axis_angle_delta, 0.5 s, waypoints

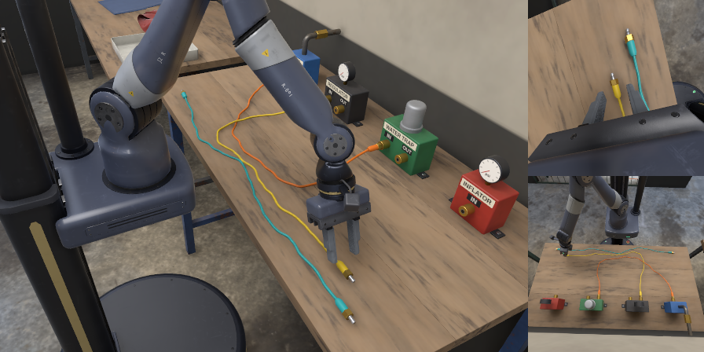R 353 -394 53, 1 -35 -94, -100 0 -1, 40. Base. Camera -48 -833 673, 36 70 -61, 90 -45 2

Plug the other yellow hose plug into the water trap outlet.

position: 0.3 0.1 -0.8; gripper: 3.7
